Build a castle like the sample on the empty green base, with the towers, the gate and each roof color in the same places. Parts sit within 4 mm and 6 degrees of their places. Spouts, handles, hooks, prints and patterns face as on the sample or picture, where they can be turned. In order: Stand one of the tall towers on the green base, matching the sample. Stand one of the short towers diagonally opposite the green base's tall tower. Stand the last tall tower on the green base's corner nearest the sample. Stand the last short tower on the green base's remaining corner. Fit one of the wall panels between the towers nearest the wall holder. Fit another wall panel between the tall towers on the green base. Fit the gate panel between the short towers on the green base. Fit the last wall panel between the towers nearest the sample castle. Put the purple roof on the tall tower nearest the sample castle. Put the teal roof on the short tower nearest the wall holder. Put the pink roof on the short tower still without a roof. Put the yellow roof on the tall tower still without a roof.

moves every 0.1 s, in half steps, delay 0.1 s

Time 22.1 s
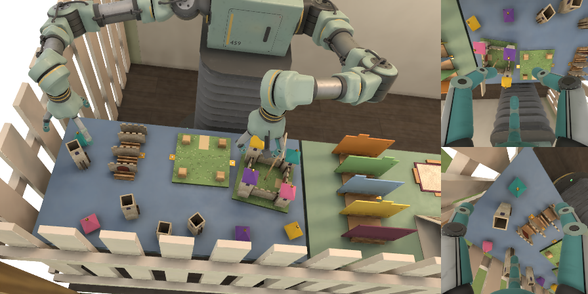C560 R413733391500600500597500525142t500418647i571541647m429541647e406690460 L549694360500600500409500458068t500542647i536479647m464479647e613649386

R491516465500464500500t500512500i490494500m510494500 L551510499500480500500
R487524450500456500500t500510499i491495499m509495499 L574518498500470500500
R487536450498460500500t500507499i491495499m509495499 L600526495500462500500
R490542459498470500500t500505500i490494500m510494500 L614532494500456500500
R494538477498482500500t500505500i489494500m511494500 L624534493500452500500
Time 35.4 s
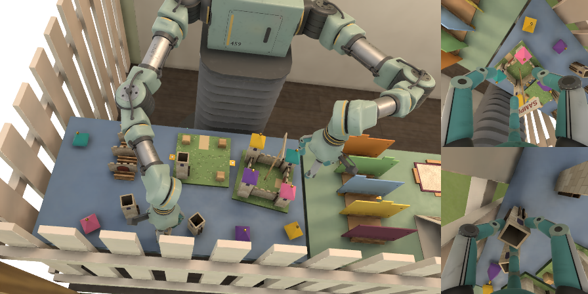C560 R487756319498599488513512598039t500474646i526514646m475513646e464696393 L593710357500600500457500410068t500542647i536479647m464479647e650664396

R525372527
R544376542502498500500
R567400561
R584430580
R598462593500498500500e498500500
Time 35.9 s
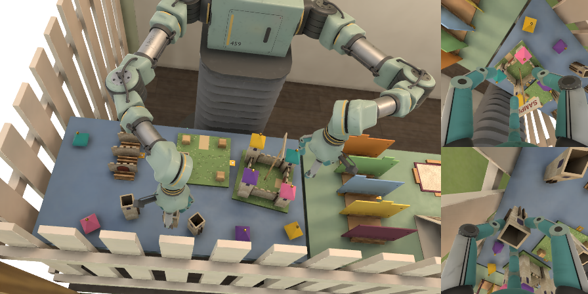C560 R495733326498599488512512599039t500474646i526514646m475513646e459682393 L593710357500600500457500410068t500542647i536479647m464479647e650664396

R602490600500496500500
R601508604
R596518608502496500500m510497497
R589522614502496500500
R582522619
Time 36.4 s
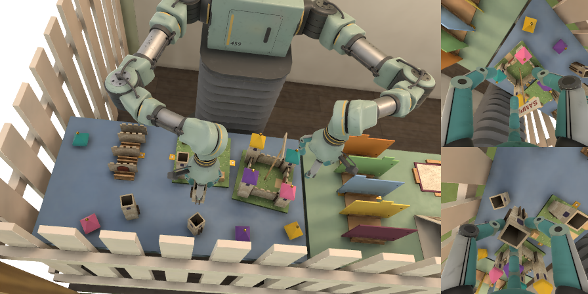C560 R515733346498599488510512599039t500474646i526514646m475513646e459684394 L593710357500600500457500410068t500542647i536479647m464479647e650664396

R571522624502496500500
R562522631e514520497
R549522634502496500500
R540522639
R532522641502496500500
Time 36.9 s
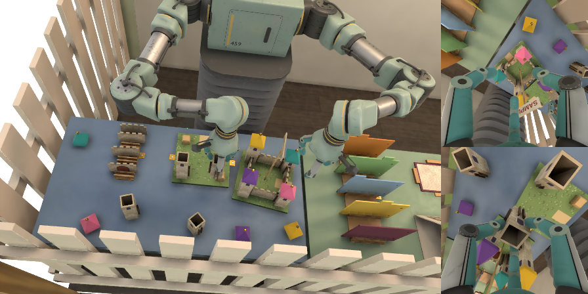C560 R528738371498599488508512599039t500474646i526514646m475514646e461689393 L593710357500600500457500410068t500542647i536479647m464479647e650664396

R526524644e516520496
R524524641i489497496
R519526631502498500500
R516530611e535520493
R513536583e528520495
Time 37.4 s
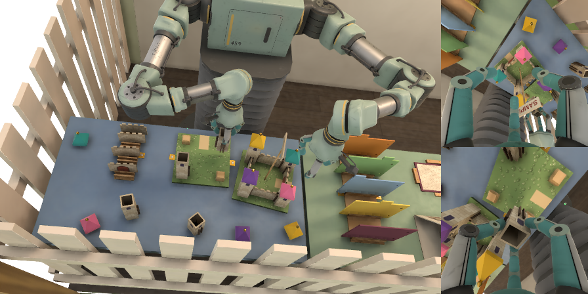C560 R533743398499599488506512599039t500474646i525514646m475514646e466693392 L593710357500600500457500410068t500542647i536479647m464479647e650664396

R508536554
R503532528
R499524513m511497496
hold
hold
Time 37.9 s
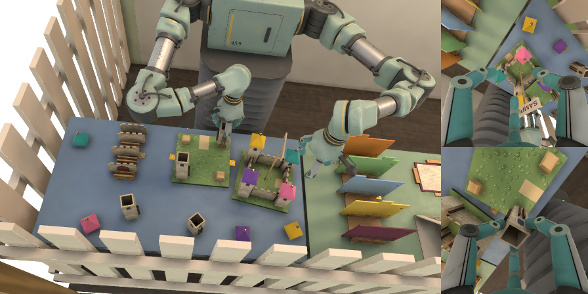C560 R535750407499599489506511599039t500474646i525514646m475514646e470697392 L593710357500600500457500410068t500542647i536479647m464479647e650664395

Ri489496496
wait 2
R500500500500498500500
R500504498500496500500
R498510499
R498516500
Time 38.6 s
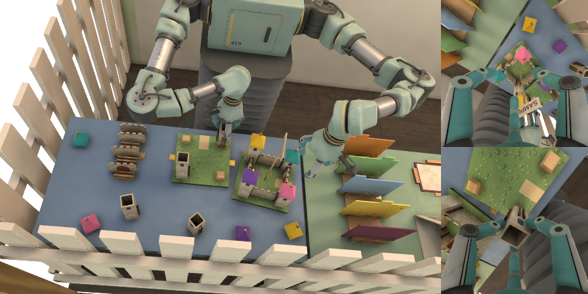C560 R535751407499599489504511599039t500474646i525514646m475514646e469698392 L593710357500600500457500410068t500542647i536479647m464479647e650664396

R499522502
R499526502e493510504
R499530502
R499530502
R499526502500498498500
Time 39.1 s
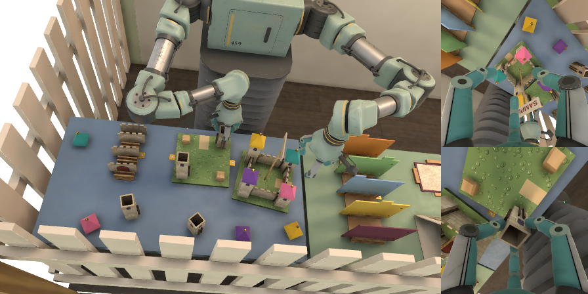C560 R535756406499599489504511599039t500474646i525514646m475514646e469700393 L593710357500600500457500410068t500542647i536479647m464479647e650664396

R499518502e497504505
R498510500m511497496
hold
hold
hold
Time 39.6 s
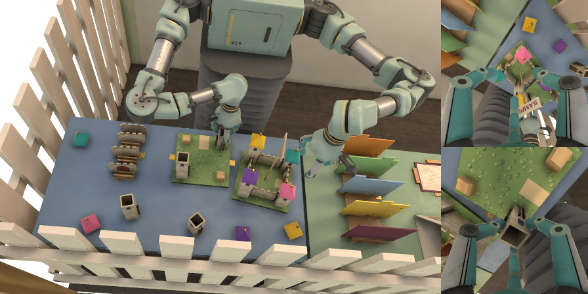C560 R535759406500599489503511599039t500475646i525514646m475514646e468701393 L593710357500600500457500410068t500542647i536479647m464479647e650664396

R499498502t500504499i492497498m509498498
Rt500501499i497499499m503499499
Rt500499500i501500500m499500500
Rt500498500i502501500m498501500
Rt500497500i502502500m498502500
R500496502t500496500i503502500m497502500
R500486502t500493501i504503500m495503500
R499472502t500494501i503502500m497502500
R496446501498502500500t500495500m498501500
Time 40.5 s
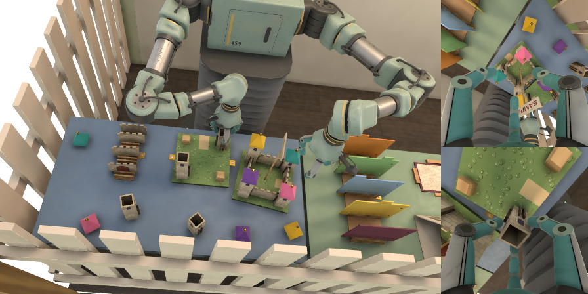C560 R535758406500599489503511599052t500468646i530517646m470517646e468701393 L593710357500600500457500410068t500542647i536479647m464479647e650664395

R491422496500504500500t500497500
R472410478500510500500
R450412459502518500500t500498500i501501500m498501500
R423434435503528497500
R407456419503538495500
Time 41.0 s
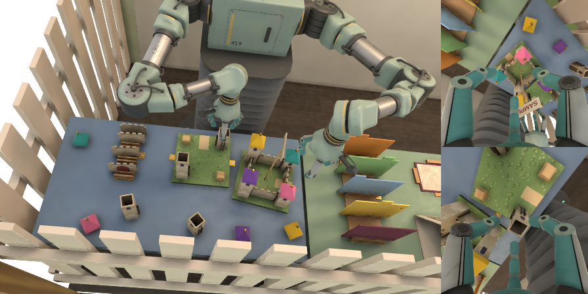C560 R530744402499599489509511599057t500463646i532518646m468518646e465691392 L593710357500600500457500410068t500542647i536479647m464479647e650664396

R396476409503548495500
R392486408503554495500
R391490406503558495500
R392492408505558495500
R391492406505560497500
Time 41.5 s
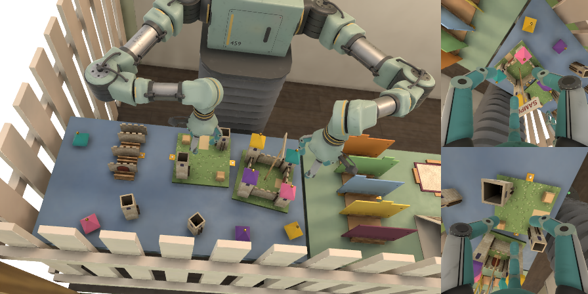C560 R510740384500600492542507590059t500462646i532519646m467519646e444687402 L593710357500600500457500410068t500542647i536479647m464479647e650664396

R393492405503560497500
R393492405503560497500
R393490405503558497500
R391490406504558499500
R393490405504558499500
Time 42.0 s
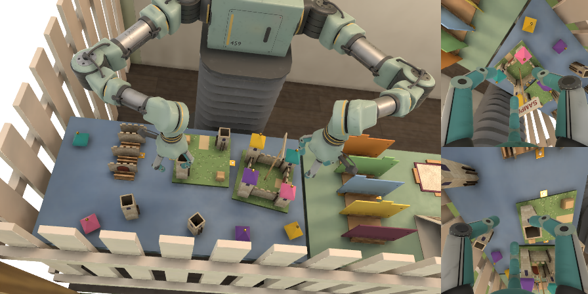C560 R488738365500600496575502566059t500462646i532519646m467519646e434686410 L593710357500600500457500410068t500542647i536479647m464479647e650664396

R393492405504558499500
R396492407502554500500
R399494412502546501500
R407498419500538502500
R423508435500526502500
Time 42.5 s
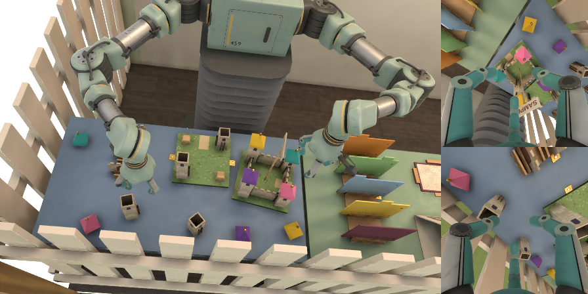C560 R467737345500600500594500534059t500462646i532519646m467519646e434684409 L593710357500600500457500410068t500542647i536479647m464479647e650664396

R444518452500516500500
R468524473
R485524489
hold
R500506502
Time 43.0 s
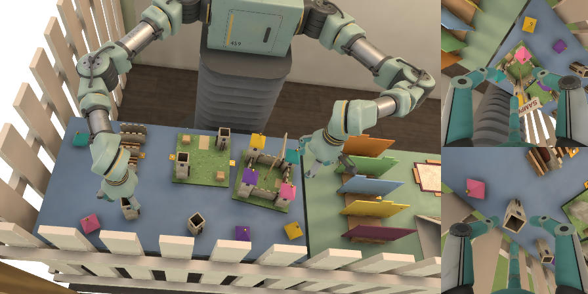C560 R458742337500600500597500525059t500462646i532519646m467519646e439684406 L593710357500600500457500410068t500542647i536479647m464479647e650664396

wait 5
R503496503
hold
hold
R505506503
R507516502
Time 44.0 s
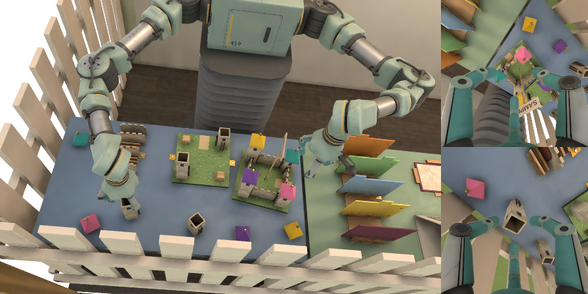C560 R458742337500600500597500525059t500462646i532519646m467519646e439685406 L593710357500600500457500410068t500542647i536479647m464479647e650664396

R507534502
R504542501500502502500
R502542501
R500532502t500503500i497498500m503498500
R501520504t500511500i490494500m510494500
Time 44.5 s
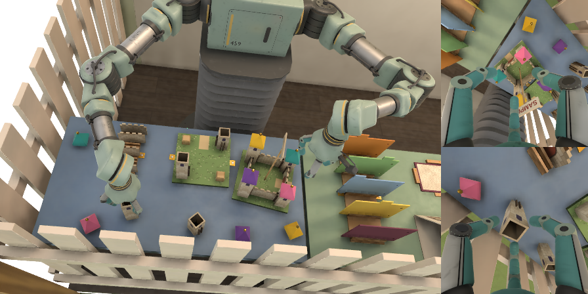C560 R459749337499600500597500524059t500462646i532519646m467519646e440688405 L593710357500600500457500410068t500542647i536479647m464479647e650664396

R500510502t500511500m510494500
Rt500511500i490494500m510494500
R501500504t500499500i499499499m502500499
Rt500502498i493497497m506497497
Rt500506497i489494495m511494495
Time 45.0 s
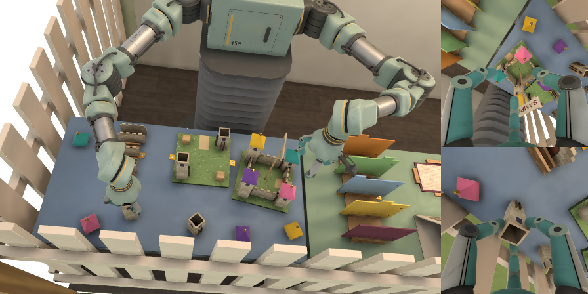C560 R459751337499600500597501524042t500471647i526514647m474514647e440690405 L593710357500600500457500410068t500542647i536479647m464479647e650664396

Rt500508497i488494495m512494495
hold
R501488504
R501474504i489495496
R505454503m511496496
R511442503500498500500
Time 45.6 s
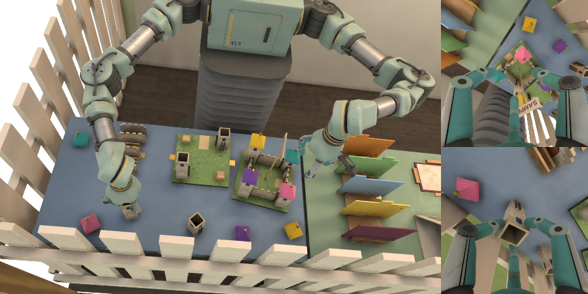C560 R459751337499600500597501524040t500472646i525513646m475513646e440690405 L593710357500600500457500410068t500542647i536479647m464479647e650664396

R536444503500492500500
R566456506500484500500
R600468505500470500500
R622476508500458500500
R637478510500444500500
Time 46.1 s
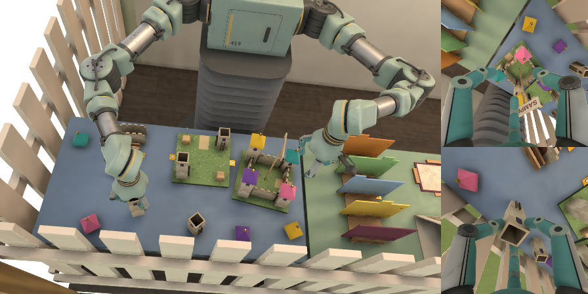C560 R467742337499600500595501531040t500472646i525513646m475513646e441685404 L593710357500600500457500410068t500542647i536479647m464479647e650664396

R640482516500438500500
R638482524502434500500i488496496e561500466
R635484536501432498500e559498466
R630484549501432498500
R625484563500430498500
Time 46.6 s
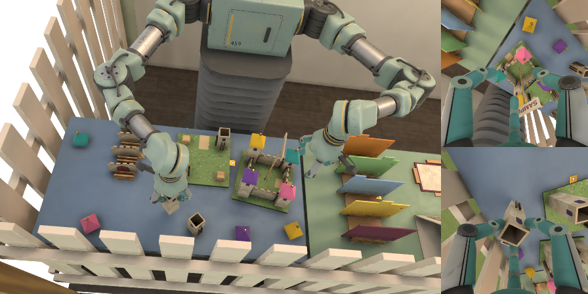C560 R494738340499600501575500567040t500473646i525514646m475513646e452683397 L593710357500600500457500410068t500542647i536479647m464479647e650664396

R617482577500432500500
R609484588500432500500
R601484598502434500500
R596486601501436498500
R587490599501446498500
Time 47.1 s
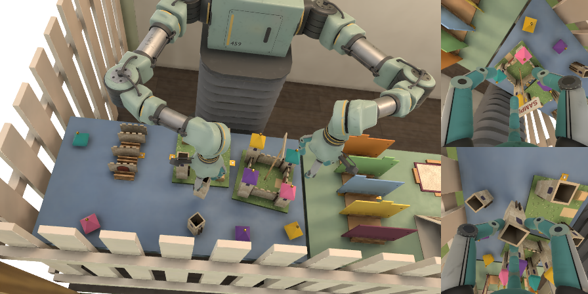C560 R518736355499600500535500593040t500473645i525514646m475513646e459681393 L593710357500600500457500410068t500542647i536479647m464479647e650664396

R577496590502456500500
R557508570502472500500
R540520550500482500500
R521526528
R507524513
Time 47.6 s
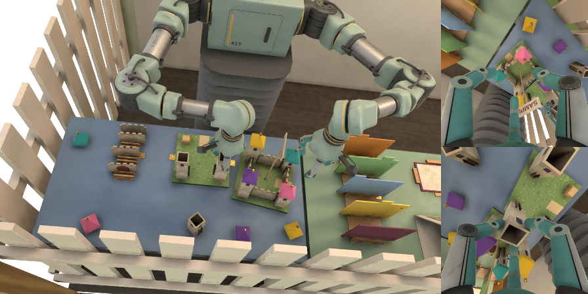C560 R532736371499600501507499600040t500473645i525514646m475513646e465681391 L593710357500600500457500410068t500542647i536479647m464479647e650664396

R501516504
hold
hold
hold
hold
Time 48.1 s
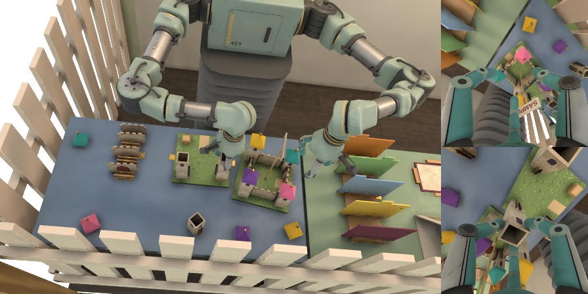C560 R534740373500600500505500600040t500473645i525514646m475513646e466684391 L593710357500600500457500410068t500542647i536479647m464479647e650664396

hold
hold
R497496503
hold
R497498503m512496496
R497498503
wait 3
R497500503
R495504503500498500500
